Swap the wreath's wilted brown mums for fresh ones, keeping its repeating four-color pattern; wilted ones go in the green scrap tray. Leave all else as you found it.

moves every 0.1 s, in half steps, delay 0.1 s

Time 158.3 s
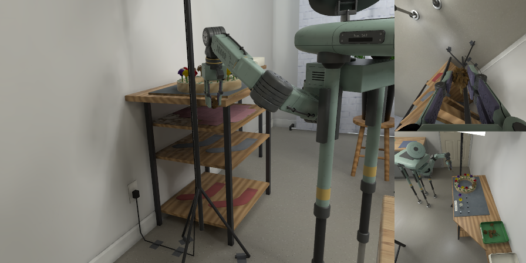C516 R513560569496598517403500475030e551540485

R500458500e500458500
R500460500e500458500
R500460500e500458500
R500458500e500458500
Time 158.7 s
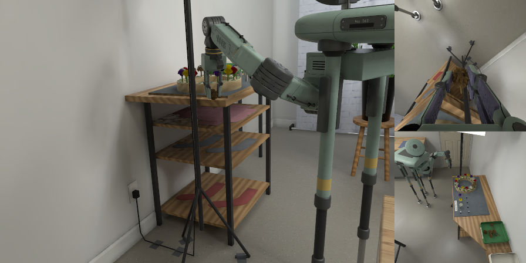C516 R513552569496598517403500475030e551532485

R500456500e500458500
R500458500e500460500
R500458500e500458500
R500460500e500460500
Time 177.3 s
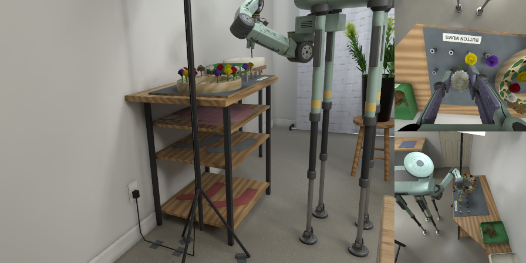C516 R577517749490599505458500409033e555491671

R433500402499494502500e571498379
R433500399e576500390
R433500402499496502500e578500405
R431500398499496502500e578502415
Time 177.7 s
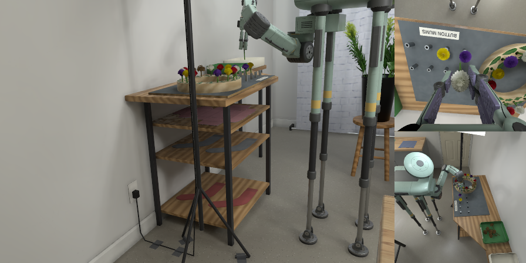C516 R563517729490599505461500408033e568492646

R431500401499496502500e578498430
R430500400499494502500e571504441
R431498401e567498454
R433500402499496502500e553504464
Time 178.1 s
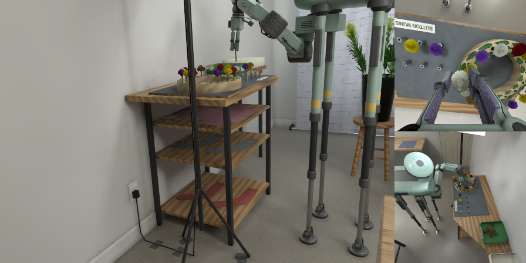C516 R549517708489599504464500407033e584493630

R433498402499496502500e548498472
R431500401499494502500e543496478
R430500403e530500484
R430500403498496503500e512512489
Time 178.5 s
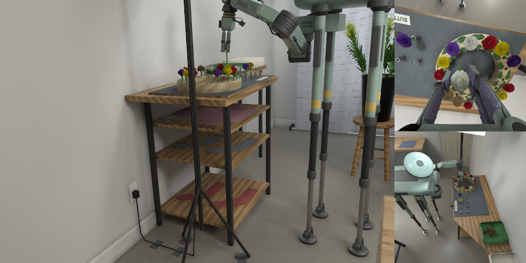C516 R535517688489599504467500406033e595493623

R430500400498496503500e504518491
R430500400499494502500e499516494
R430500403499494502500e502494501
R431500406e502480508
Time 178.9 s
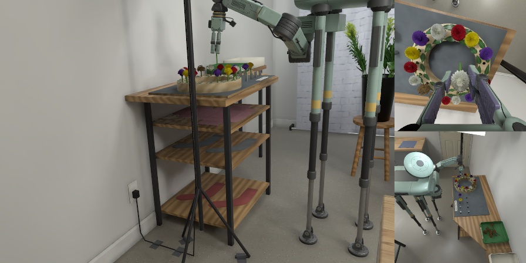C516 R521517668489599504470500405033e596496621

R436500409496496502500e493484510
R446500426498496503500e484496509
R463500451e484502506
R478500476499498502500e489502505
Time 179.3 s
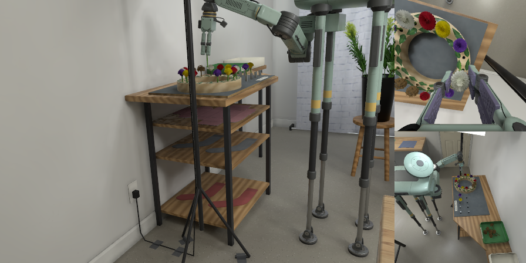C516 R509517650488599503472499404033e595494622

hold
hold
hold
R500500500
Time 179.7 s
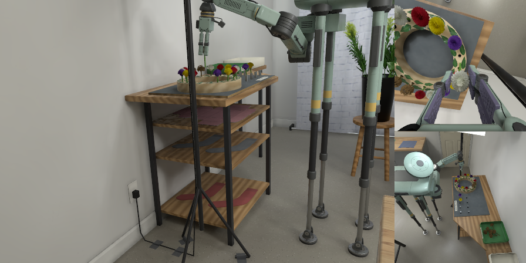C516 R507517649487599502473499404033e594494623

hold
R500510500
R500530500
R500556500
R500572500e509534482
R499574502e508532484
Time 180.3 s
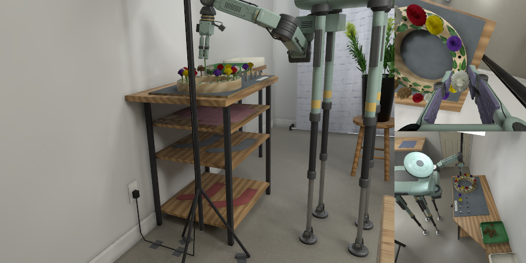C516 R507523648487599502473499404033e594498621

R500564500e507530486
R500556500e506530487
R500552500e505528489
R500546500e503524492
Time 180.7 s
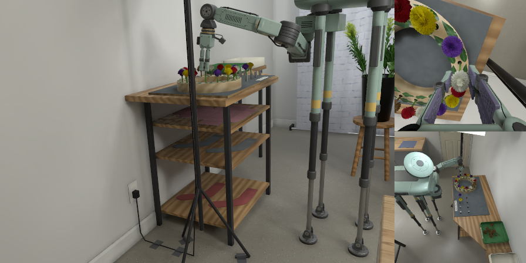C516 R507537649487599502473499404033e596504618

R500542500e504518493
R500530500e503514495
hold
R500506500
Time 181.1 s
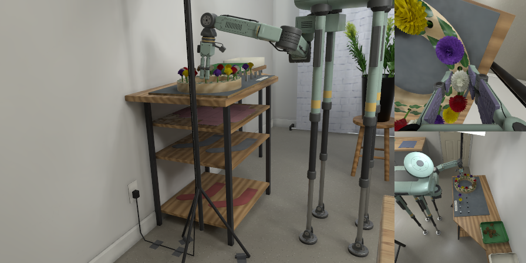C516 R507545649487599502473499404034e597508617

hold
hold
R500506500501500498523
hold
hold
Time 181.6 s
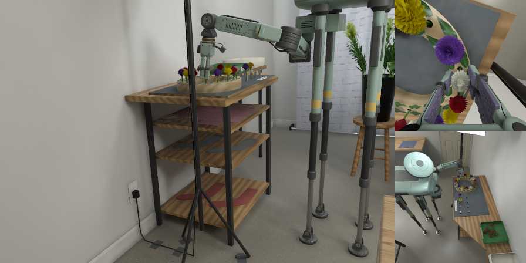C516 R507545649487599502473499404034e597508617

hold
hold
R500498500
R500486500
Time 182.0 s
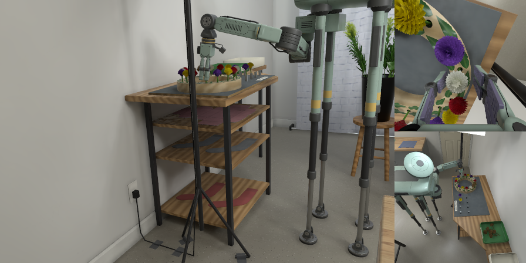C516 R507546649487599503473499404057e597509617

R500464500
R497440508
R494420520498496499500e482452524
R488428547498486499500e468446534
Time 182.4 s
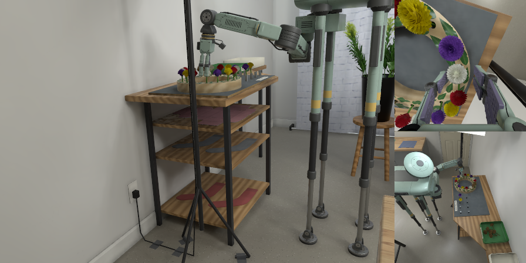C516 R507539649487599503473499404057e596506618

R478456579498472496500e452456543
R472490599499464494500e440470546
R469502607500462493500e436476553
R470502605502460494500e435478558
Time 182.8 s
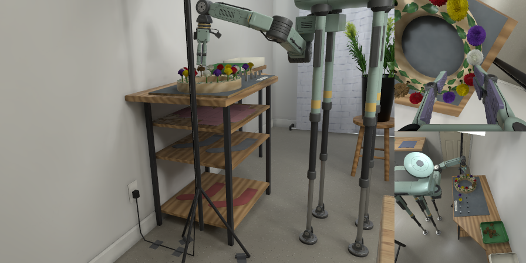C516 R503530663490599500489499401057e587497626

R470502603502460494500e438482560
R470502605502460494500e439484565
R470502605502462494500e442488569
R471502604503462495500e443494570
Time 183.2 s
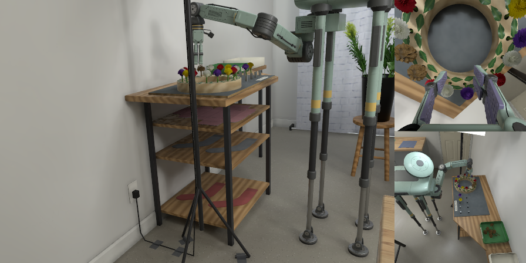C516 R497530685495600498517499402057e574493639

R471502604503462495500e447492575
R474502593502466497500
R478500572501474498500
R488500540503484499500
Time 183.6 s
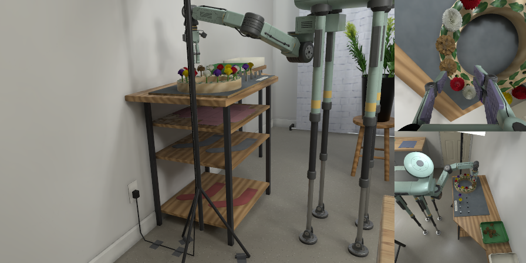C516 R492530706500600499542499409057e563491654

R496500517
hold
hold
hold
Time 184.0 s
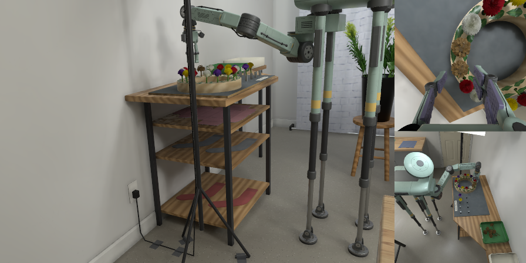C516 R490530711500600500549500413057e560491658

R499520502
R499540502
R499556502
R498560499e497522486
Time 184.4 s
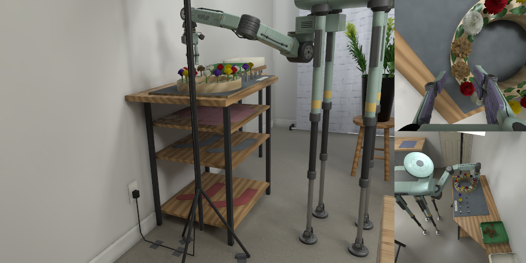C516 R490534711500600500548500413057e560493657

R500556500e498518489
R500542500
R499524502
hold
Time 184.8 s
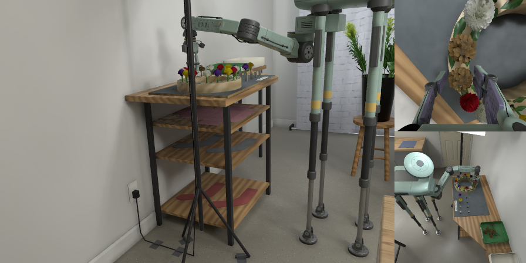C516 R490545711500600500548500412057e559498655

hold
hold
hold
R500500500500500500473
hold
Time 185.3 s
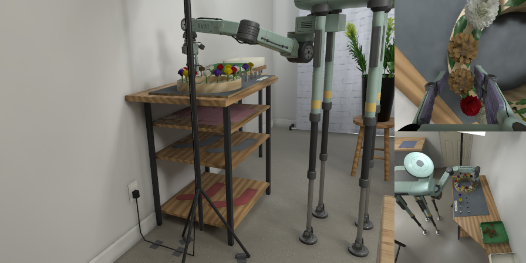C516 R490546711500600500548500412057e559498655

hold
hold
hold
hold
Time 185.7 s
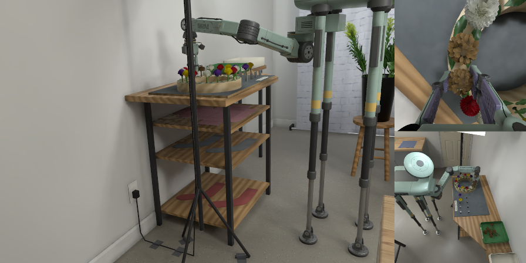C516 R490546711500600500548500412038e559498655

hold
hold
R500500500500500500492
hold
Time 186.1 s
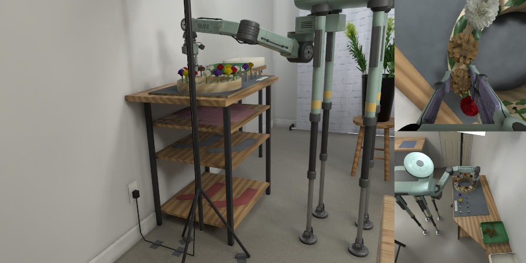C516 R490546711500600500548500412033e559498655

hold
hold
R500496500500500500507
R500480500
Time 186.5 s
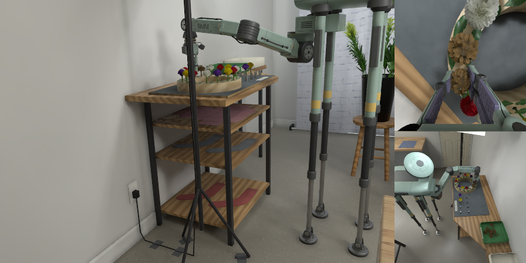C516 R490546711500600500548500412030e559498655

R500460500
R500434500
R500414500e504460522
R498406499e504454529
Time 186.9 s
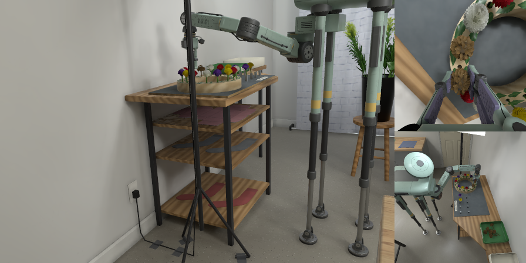C516 R490536711500600500548500413030e560496656

R498410499e505458532
R500428500
R500450500
R500476500
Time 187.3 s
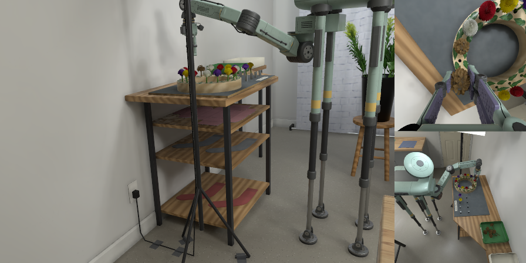C516 R490520711500600500548500413030e561487662

hold
hold
hold
hold
R506502523499504502500
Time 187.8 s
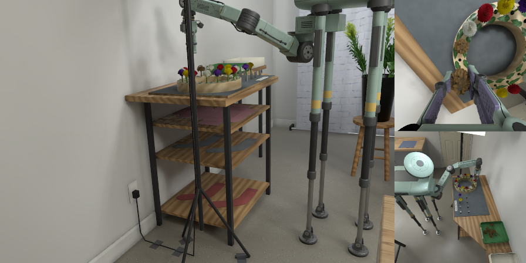C516 R490518711500600500548500412030e561486663

R515502549497510505500
R523502580494516508500e498488521
R530502599495518511500e497484529
R535502610496520514500e492486538
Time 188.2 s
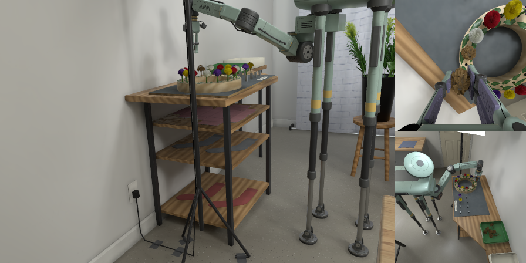C516 R493518723496600498541500409030e560485666

R534504612496522514500e484502542
R534502612497524512500e477512549
R532504613497522512500e479510556
R534502614498522513500e486498560
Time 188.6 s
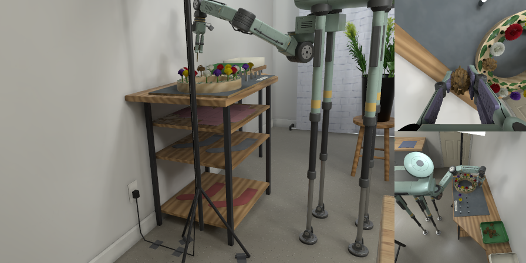C516 R500519745486599496527500404030e557485675

R536504615498522513500e488496564
R534502612498522513500e482514567
R534504614498522513500
R534504614500522514500
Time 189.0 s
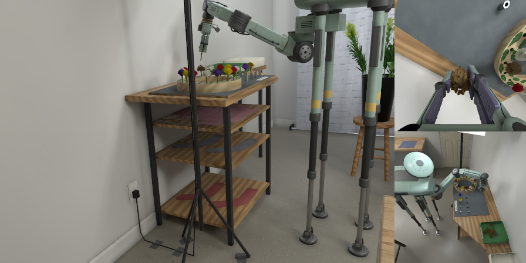C516 R508519769476597497511500401030e554485688

R535502613500522514500
R536502615502524516500e504498577
R534504614502524516500
R534502614503522514500e504518584
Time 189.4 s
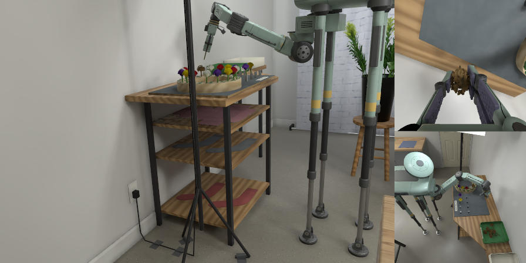C516 R515520792466594501496500400030e553487704

R534502614503522514500
R534504614503522514500
R534504614504522515500
R536502615504524515500e527504578
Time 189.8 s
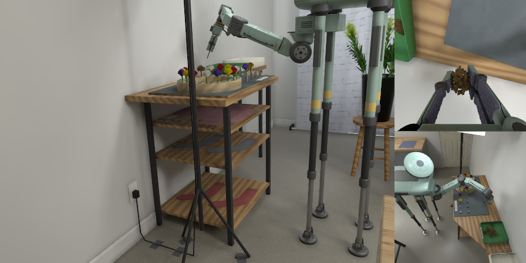C516 R522521815459591508480500402030e555490722

R534504614504524515500e533504577
R534502612506522513500
R534504612506522513500e533528580
R534508614507522514500
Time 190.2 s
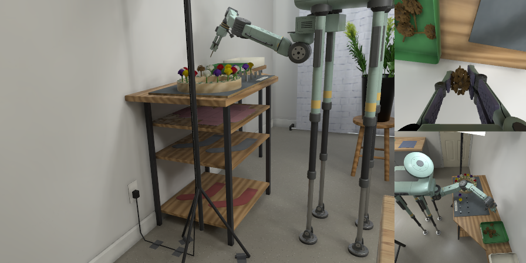C516 R529521839452586518465500406030e562492738

R532516610507522514500
R531530605508522513500
R527546595507522512500
R521568579506514509500
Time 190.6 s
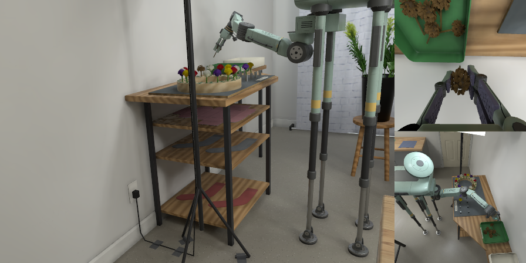C516 R536525860448581528451500413030e570498754

R515582561e520542535
R509592537e508538520
R505594521
R502580508
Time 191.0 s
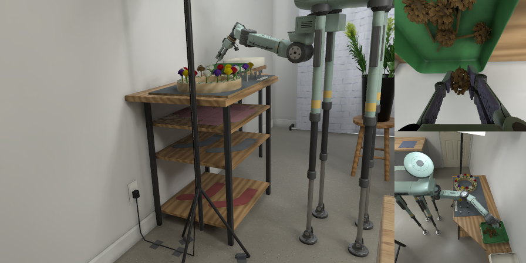C516 R540542872447579532448500415030e575506762

R499560502
R498532499
hold
hold
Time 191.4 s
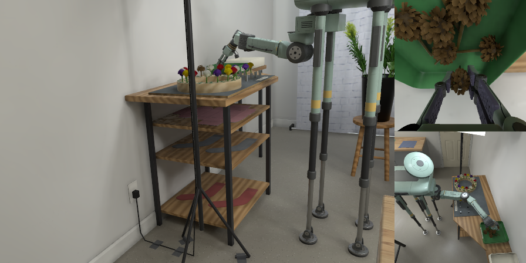C516 R540553872447579532448500415030e573512762

hold
hold
R500500500500500500526
hold
hold
